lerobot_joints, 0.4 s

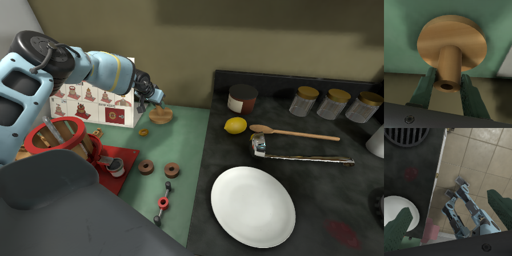R joints 139 58 -75 117 -57 115 -72, 349 -276 1225, 0 0 -100, -64 -76 -1, 110. L joints -56 132 33 60 -58 26 7, 650 546 875, 50 8 -86, -13 99 1, 35. Torso joints 451. Base. Head 33 43. Camera 157 45 1370, 61 40 -68, 54 -84 0
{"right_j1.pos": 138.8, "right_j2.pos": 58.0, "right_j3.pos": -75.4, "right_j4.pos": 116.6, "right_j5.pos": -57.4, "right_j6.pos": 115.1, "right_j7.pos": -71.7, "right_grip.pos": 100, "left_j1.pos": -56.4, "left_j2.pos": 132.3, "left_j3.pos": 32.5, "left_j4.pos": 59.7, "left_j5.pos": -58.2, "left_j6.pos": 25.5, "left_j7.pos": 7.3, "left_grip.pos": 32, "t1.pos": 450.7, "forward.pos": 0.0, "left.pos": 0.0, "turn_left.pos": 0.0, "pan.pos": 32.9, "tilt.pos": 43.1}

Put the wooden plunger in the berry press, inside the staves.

{"right_j1.pos": 138.8, "right_j2.pos": 58.0, "right_j3.pos": -75.4, "right_j4.pos": 116.6, "right_j5.pos": -57.4, "right_j6.pos": 115.1, "right_j7.pos": -71.7, "right_grip.pos": 100, "left_j1.pos": -39.5, "left_j2.pos": 126.2, "left_j3.pos": 23.8, "left_j4.pos": 74.4, "left_j5.pos": -64.7, "left_j6.pos": 27.6, "left_j7.pos": 10.3, "left_grip.pos": 0, "t1.pos": 450.9, "forward.pos": -0.1, "left.pos": 0.1, "turn_left.pos": 0.0, "pan.pos": 32.9, "tilt.pos": 43.1}
